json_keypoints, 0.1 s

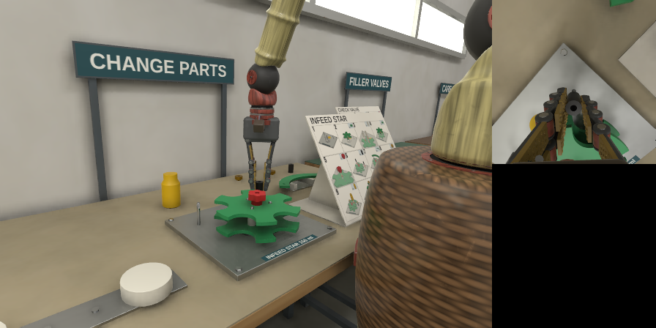R 475 -196 901, 0 0 -100, -94 -34 0, 19. Base. Camera 182 525 1140, 41 -88 -23, -90 -43 2
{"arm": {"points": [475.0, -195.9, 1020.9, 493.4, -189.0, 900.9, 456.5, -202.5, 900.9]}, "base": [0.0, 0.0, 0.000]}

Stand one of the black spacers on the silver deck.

{"arm": {"points": [475.1, -196.4, 1014.9, 489.8, -190.9, 894.9, 460.6, -201.6, 894.9]}, "base": [0.2, 0.0, 0.000]}
